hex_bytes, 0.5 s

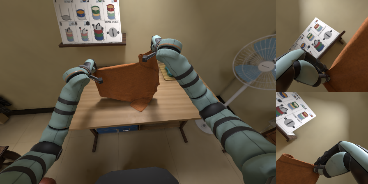R 79 239 527, -5 77 64, -7 -64 77, 0, tips 14 32 105, 18 41 105, 4 40 106. L -240 344 499, -5 79 61, 7 61 -79, 0, tips 12 -32 104, 19 -43 106, 2 -42 106. Base. Head -5 42. Camera 1415, 1 73 68, 100 -1 0

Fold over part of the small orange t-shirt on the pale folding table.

80383DAE58378177F4FFF8008008008008008008008008008007A5ADE7DB80580FFFF800800800800800800800800800800800800800800
